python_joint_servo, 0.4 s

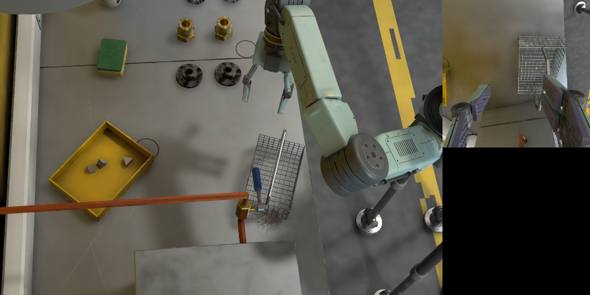R joints -36 122 71 111 66 115 31, 604 -104 205, 14 39 -91, -94 33 0, 70. Torso joints 567. Camera 828 637 1475, -8 -44 -89, -99 9 5
arm.servo_j([-0.627, 2.126, 1.246, 1.936, 1.158, 2.013, 0.544])
arm.gripper.move(0.070)
torso.move(0.567)

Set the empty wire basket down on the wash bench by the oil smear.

finish()
